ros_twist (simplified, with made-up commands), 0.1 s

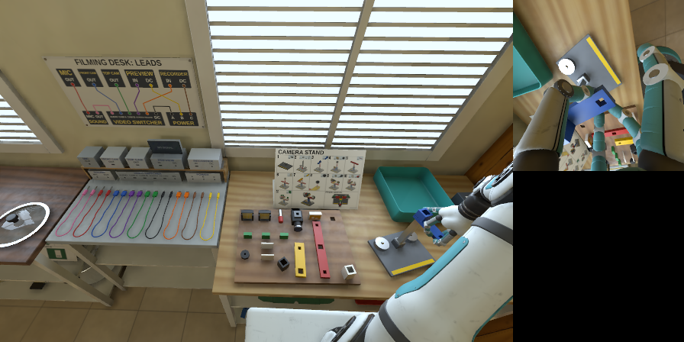R 435 -428 1010, 4 0 -100, -29 96 -1, 33, tips 0 -25 146, 89 -29 145, 13 20 145, -13 20 145, -100 -32 140. Base. Camera 23 187 1722, 70 3 -71, 4 -100 0

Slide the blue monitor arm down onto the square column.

twist: {linear: {x: -0.004, y: 0.007, z: -0.087}, angular: {x: -0.01, y: 0.08, z: 0.00}}
gripper: {position: 0.018}
thumb: {thumb_x: 0.000, thumb_y: 0.000, thumb_z: 0.000}
index: {index_x: 0.000, index_y: 0.000, index_z: 0.000}
middle: {middle_x: 0.000, middle_y: 0.000, middle_z: 0.000}
ring: {ring_x: 0.000, ring_y: 0.000, ring_z: 0.000}
little: {little_x: 0.000, little_y: 0.000, little_z: 0.000}
cmd_vel: {linear: {x: 0.000, y: 0.000}, angular: {z: 0.00}}
